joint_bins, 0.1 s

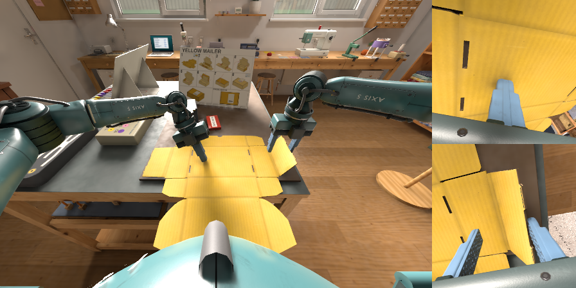R joints 105 49 -104 101 -79 83 50, 466 -218 71, 1 5 -100, 1 -100 -5, 62. L joints 91 28 -98 83 -61 74 49, 464 45 26, -27 -38 -88, 6 -92 38, 0. Torso joints 253. Base. Head 0 42. Camera 111 0 408, 75 0 -67, 0 -100 0

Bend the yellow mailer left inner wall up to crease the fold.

128 127 127 128 126 129 129 50 128 128 128 128 128 128 128 0 128 128 128 128 128 128
